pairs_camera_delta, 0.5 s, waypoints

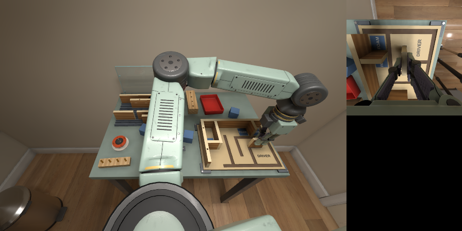R 350 96 546, -1 67 74, 1 74 -67, 11. Base. Head -14 49. Camera 542, 0 -66 -75

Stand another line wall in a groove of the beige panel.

position x=+0 y=+4 z=+0 grip=-11 | base forward=+0 left=+0 turn_left=+0.0 | head pan=+0.1 tilt=+0.0
